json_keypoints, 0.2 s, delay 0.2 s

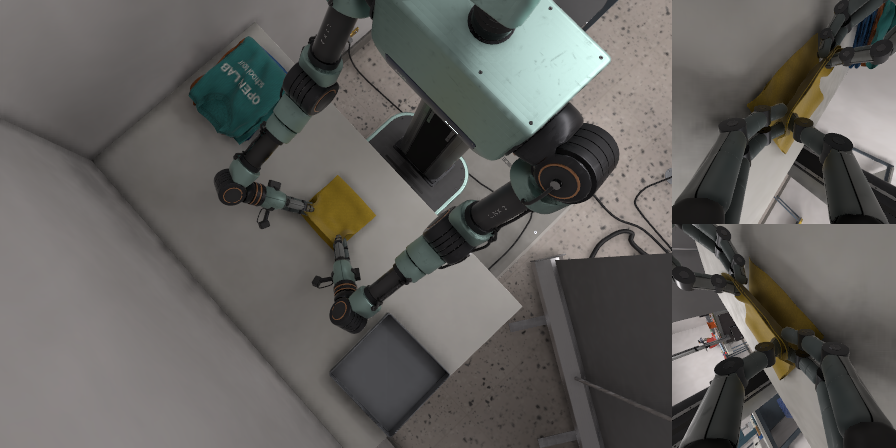R 406 -81 33, -48 63 -61, 28 -55 -79, 0, tips 0 -7 145, 12 5 147, -12 3 148. L 404 47 34, -47 -64 -60, -28 -54 79, 0, tips 0 8 147, 12 -4 147, -12 -4 147. Base. Camera 472 101 1322, -7 -7 -99, -74 68 0
{"right": {"points": [463.4, -156.1, 106.2, 403.2, -75.0, 40.5, 408.9, -86.0, 24.8], "thumb": [0.0, -7.0, 145.3], "index": [11.5, 5.2, 147.2], "middle": [-11.5, 3.2, 147.6]}, "left": {"points": [461.1, 124.4, 106.1, 401.6, 42.0, 41.6, 407.2, 52.8, 25.7], "thumb": [0.0, 8.4, 146.7], "index": [11.5, -4.4, 146.5], "middle": [-11.5, -4.2, 147.0]}, "base": [0.0, 0.0, 0.000]}

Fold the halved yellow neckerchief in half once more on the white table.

{"right": {"points": [462.3, -155.1, 108.0, 402.2, -74.0, 42.3, 407.8, -85.0, 26.6], "thumb": [0.0, 3.0, 140.3], "index": [11.5, -2.8, 143.2], "middle": [-11.5, -4.8, 142.6]}, "left": {"points": [460.3, 123.2, 107.0, 400.7, 40.7, 42.7, 406.4, 51.6, 26.6], "thumb": [0.0, -4.6, 140.7], "index": [11.5, 2.6, 143.5], "middle": [-11.5, 3.8, 143.0]}, "base": [0.0, -0.1, 0.000]}
